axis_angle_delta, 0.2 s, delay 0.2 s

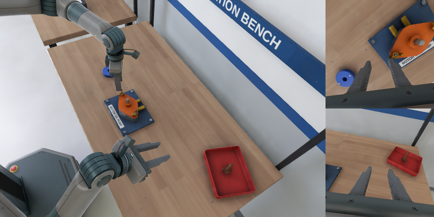R 591 -432 188, 81 6 -58, 8 -100 0, 46. L 623 -3 83, 0 0 -100, -48 -88 0, 49. Camera 384 -684 910, 35 46 -82, 86 -51 8

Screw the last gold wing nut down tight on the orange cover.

right position: 0.1 0.0 -0.1
left position: 2.0 -4.2 0.1; rotation: 0.87 -0.45 0.20 0.2; gripper: 4.9
